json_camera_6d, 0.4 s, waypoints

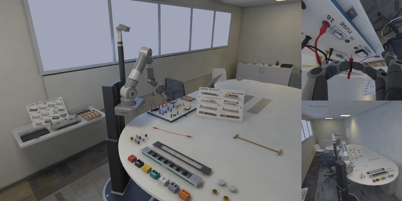R 188 -29 2051, 66 69 29, -5 -34 94, 4, tips 0 -16 159, 30 95 176, 0 11 161, -30 95 176. Base. Camera 798, -2 -94 -35
{"arm": {"position": [0.188, -0.029, 2.051], "rotation": [-0.748, 0.637, 0.186, -0.054, -0.337, 0.940], "gripper": 0.004, "thumb": [0.000, -0.016, 0.159], "index": [0.030, 0.095, 0.176], "middle": [0.000, 0.011, 0.161], "ring": [-0.030, 0.095, 0.176]}, "base": [0.000, 0.000, 0.000]}

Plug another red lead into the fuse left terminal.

{"arm": {"position": [0.180, 0.001, 2.044], "rotation": [-0.751, 0.634, 0.184, -0.050, -0.332, 0.942], "gripper": 0.000, "thumb": [0.000, 0.000, 0.148], "index": [0.030, 0.095, 0.176], "middle": [0.000, -0.013, 0.144], "ring": [-0.030, 0.095, 0.176]}, "base": [0.000, 0.000, 0.000]}
